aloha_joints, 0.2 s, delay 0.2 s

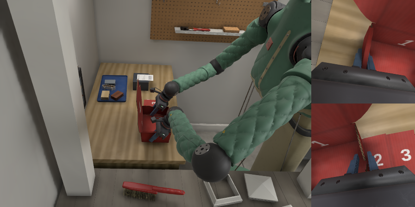R joints 17 32 -47 111 12 -78 48, 674 -123 806, 49 3 -87, 7 -100 0, 26. L joints 64 37 -108 112 21 -71 100, 667 100 807, 54 3 -84, 6 -100 0, 9. Torso joints 846. Base. Camera 663 1015 1771, 0 -79 -62, -100 -4 6
[1.126, 0.653, -1.894, 1.946, 0.370, -1.233, 1.753, 0.09, 0.304, 0.556, -0.821, 1.943, 0.217, -1.356, 0.837, 0.23, 0.846, 0.000, 0.000, 0.000]

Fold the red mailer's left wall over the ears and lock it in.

[1.091, 0.641, -1.905, 1.909, 0.274, -1.221, 1.784, 0.07, 0.355, 0.598, -0.769, 2.040, 0.367, -1.514, 0.812, 0.19, 0.845, 0.000, 0.000, -0.001]
